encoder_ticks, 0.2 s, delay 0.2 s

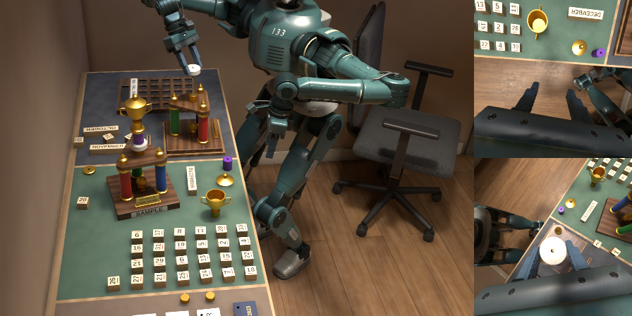R joints 101 43 -79 111 -60 79 -33, 378 -62 288, -12 48 -87, 97 23 -1, 49. L joints 131 77 -123 118 -79 85 -2, 391 337 206, 11 -9 -99, -65 -76 -1, 54. Torso joints 329. Base. Camera 1368 1315 1202, -52 -60 -60, -77 63 4
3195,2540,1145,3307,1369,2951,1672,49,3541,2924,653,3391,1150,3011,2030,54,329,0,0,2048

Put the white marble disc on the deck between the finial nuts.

3181,2546,1130,3321,1353,2931,1667,39,3538,2925,651,3393,1147,3007,2030,54,332,0,0,2048
